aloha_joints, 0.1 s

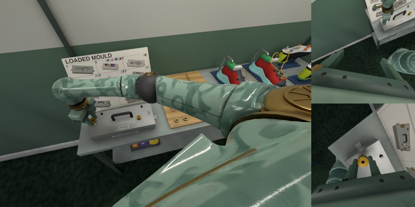R joints 70 -3 -77 52 95 -104 -141, 529 13 77, 0 0 -100, 72 -69 0, 31. L joints 37 105 -8 138 -98 78 -36, 365 324 399, 53 -20 -83, -77 -53 -36, 110. Torso joints 392. Base. Head -37 52. Camera 108 -45 592, 49 -37 -79, -60 -80 0
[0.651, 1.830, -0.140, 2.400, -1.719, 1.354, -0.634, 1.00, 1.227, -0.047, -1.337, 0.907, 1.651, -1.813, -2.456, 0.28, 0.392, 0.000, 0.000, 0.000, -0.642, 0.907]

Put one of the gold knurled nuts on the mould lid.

[0.651, 1.830, -0.139, 2.400, -1.719, 1.354, -0.634, 1.00, 1.221, -0.054, -1.338, 0.891, 1.639, -1.800, -2.469, 0.00, 0.392, 0.000, 0.000, 0.000, -0.641, 0.907]
